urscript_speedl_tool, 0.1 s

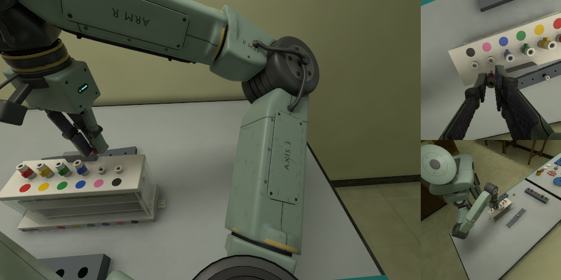R -214 259 242, 0 100 0, -97 0 23, 13. Base. Head 26 46. Camera 481, 0 72 69, 100 0 0

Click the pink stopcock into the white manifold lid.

speedl(in_tool([0.049, 0.007, 0.047, -0.02, -0.01, -0.74]), a=5)
rq_move(239)
set_base([0.000, 0.000, 0.00])
set_head([0.00, 0.00])
